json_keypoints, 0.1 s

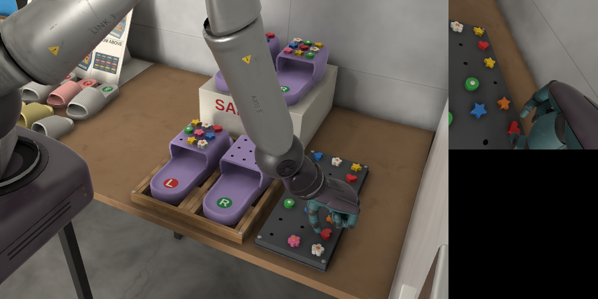R 400 -408 28, 2 -3 -100, 67 -74 4, 15, tips 15 26 125, 15 68 125, 6 44 74, -10 40 66, -21 39 59. Base. Camera -232 -516 656, 71 37 -59, 46 -89 0
{"arm": {"points": [396.7, -405.0, 148.0, 388.0, -395.3, 27.4, 411.4, -421.2, 28.7], "thumb": [15.1, 26.0, 124.6], "index": [14.9, 68.0, 125.4], "middle": [6.2, 43.9, 74.3], "ring": [-9.7, 40.2, 65.9], "little": [-21.3, 39.4, 59.5]}, "base": [0.0, 0.0, 0.000]}

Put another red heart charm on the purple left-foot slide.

{"arm": {"points": [396.9, -404.6, 144.6, 388.0, -394.5, 24.1, 411.5, -420.9, 25.3], "thumb": [15.4, 26.5, 124.6], "index": [14.7, 67.8, 125.3], "middle": [6.2, 43.9, 74.4], "ring": [-9.7, 39.9, 65.4], "little": [-21.2, 39.4, 59.5]}, "base": [0.1, 0.2, 0.000]}
